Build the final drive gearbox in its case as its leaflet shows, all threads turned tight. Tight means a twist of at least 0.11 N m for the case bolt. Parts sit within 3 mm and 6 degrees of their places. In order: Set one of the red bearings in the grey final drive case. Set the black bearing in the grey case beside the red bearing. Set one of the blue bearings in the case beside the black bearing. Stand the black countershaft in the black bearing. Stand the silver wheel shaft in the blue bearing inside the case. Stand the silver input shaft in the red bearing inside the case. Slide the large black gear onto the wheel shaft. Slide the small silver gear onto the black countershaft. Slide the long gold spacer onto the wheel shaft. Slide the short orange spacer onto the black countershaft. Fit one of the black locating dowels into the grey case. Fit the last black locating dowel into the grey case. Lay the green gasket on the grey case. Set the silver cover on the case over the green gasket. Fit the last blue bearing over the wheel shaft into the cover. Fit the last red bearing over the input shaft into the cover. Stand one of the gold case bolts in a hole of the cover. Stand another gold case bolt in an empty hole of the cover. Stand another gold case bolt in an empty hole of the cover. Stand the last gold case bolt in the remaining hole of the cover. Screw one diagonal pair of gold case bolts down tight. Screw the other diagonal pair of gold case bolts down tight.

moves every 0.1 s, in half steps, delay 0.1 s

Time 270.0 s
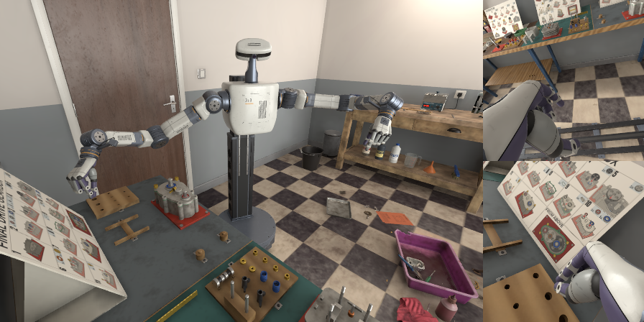C524 R362617428519596481479485403000t515538624i517552626m506544572r490541563l479539557e390595532 L642589494471595510535501594041t515492624i515415626m507456574r490460566l478461560e652560590

Ri499509499r500500502
Rl501500501
hold
hold
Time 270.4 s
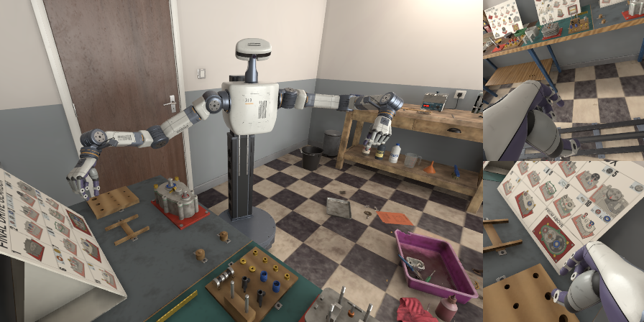C524 R362617428519596481479485403015t515526624i515567625m506544574r490541566l479539560e390595532 L642589494471595510535501594041t515492624i515415626m507456574r490460566l478461560e652560590

Rt500501500
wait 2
R482500495500514493500
R460500487500530486500
R444500479499542480500
R435502478499548477500
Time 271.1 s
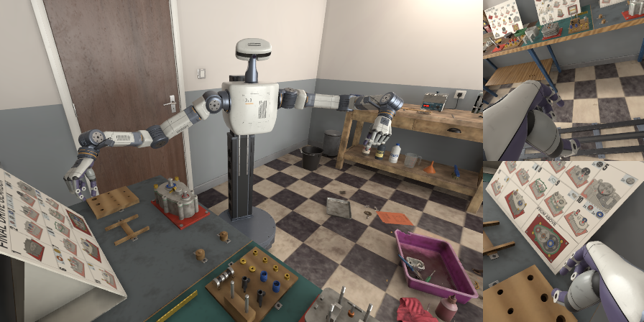C524 R358617427522595479469486406014t515527624i515567625m506544574r490541566l479539560e390594530 L642589494471595510535501594041t515492624i515415626m507456574r490460566l478461560e652560590

R431502477495554475500
R427502476491558474500
R425504475488558475500
R428506475486558478500
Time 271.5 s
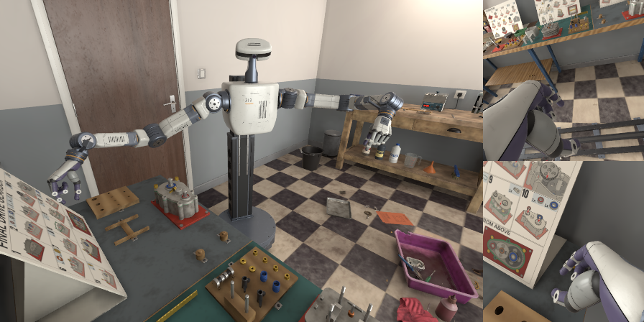C524 R343617420529589464431494428014t515527624i515567625m506544574r490541566l479539560e390589522 L642589494471595510535501594041t515492624i515415626m507456574r490460566l478461560e652560590

R434508476484554481500
R443512480484548484500
R459520486486538488500
R475524490490526493500
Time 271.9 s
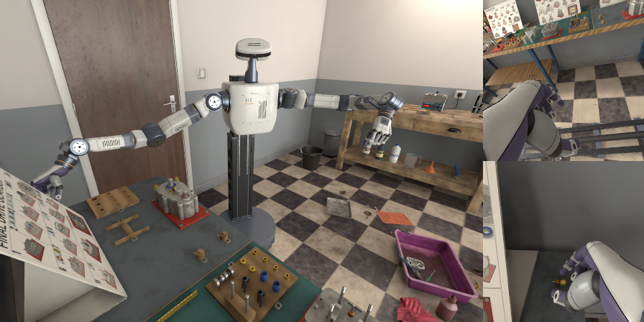C524 R331618415526581447411499455014t515527624i515567625m506544574r490541567l479539560e392587516 L642589494471595510535501594041t515492624i515415626m507456574r490460566l478461560e652560590

R489518495495514497500
hold
hold
hold
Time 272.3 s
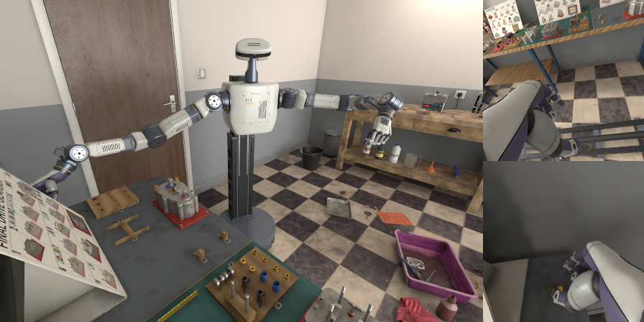C524 R327621414522577441406500466014t515527624i515567625m506544574r490541567l479539560e393588514 L642589494471595510535501594041t515492624i515415626m507456574r490460566l478461560e652560590

R500514500
R498528499
R499534497500498500500
R501528498
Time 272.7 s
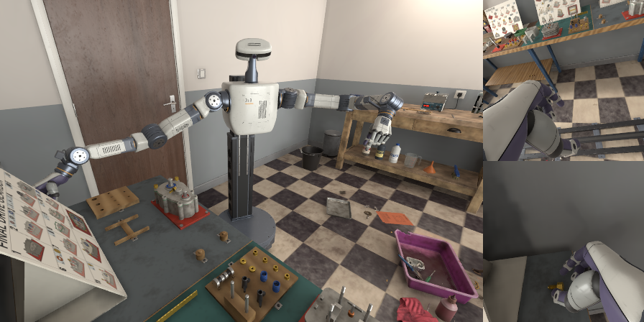C524 R327625414522578441406500466014t515527624i515567625m506544574r490541567l479539560e394588513 L642589494471595510535501594041t515492624i515415626m507456574r490460566l478461560e652560590

R500524500
R500518500
hold
hold
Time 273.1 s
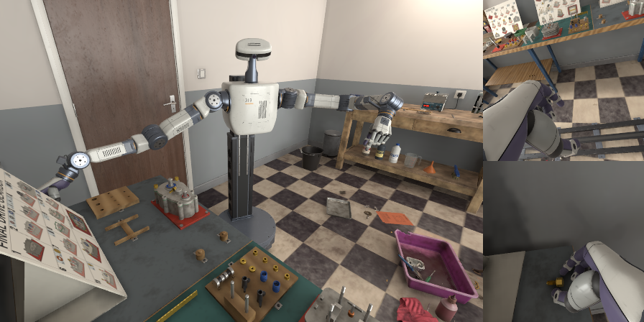C524 R327629413522577441406500465014t515527624i515567625m506544574r490541567l479539560e395589512 L642589494471595510535501594041t515492624i515415626m507456574r490460566l478461560e652560590

hold
Rt500505500i500497500
hold
Rt500505500
Rt500504500i500497500
